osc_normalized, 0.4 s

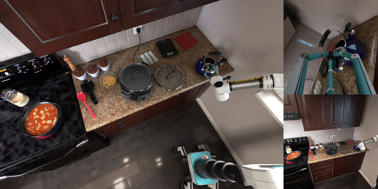R 759 5 192, 95 -17 -27, -27 4 -96, 14, tips 0 -14 199, 12 6 199, -11 6 199. Base. Camera 154 598 1099, 42 -2 -91, -9 -100 -2

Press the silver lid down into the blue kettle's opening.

[0.241, -0.192, -0.099, -0.017, 0.007, -0.002, 1.00, 0.000, 0.000, 0.000, 0.000, 0.000, 0.000, 0.000, 0.000, 0.000, 0.000, 0.000, 0.000]
